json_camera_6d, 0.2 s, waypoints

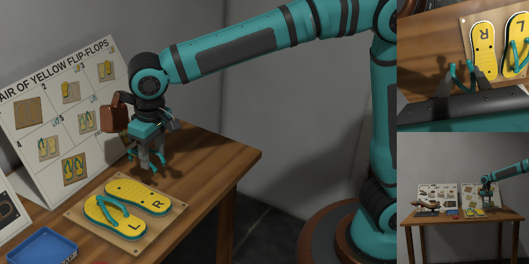R -111 62 1214, -1 82 57, -54 48 -70, 48. Camera 827, 1 -83 -56
{"arm": {"position": [-0.111, 0.062, 1.214], "rotation": [0.843, 0.310, -0.440, -0.538, 0.477, -0.695], "gripper": 0.048}}

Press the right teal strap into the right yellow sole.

{"arm": {"position": [-0.131, 0.097, 1.179], "rotation": [0.833, 0.317, -0.453, -0.553, 0.465, -0.692], "gripper": 0.035}}
